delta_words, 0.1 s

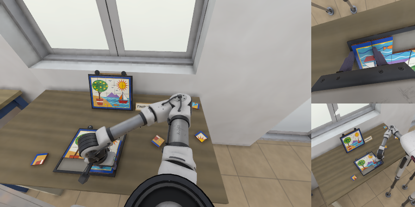R -226 610 186, -1 100 1, -100 -1 8, 54. Base. Camera 639, 0 71 70, 100 0 0

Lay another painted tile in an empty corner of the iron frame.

R right 0 open 12
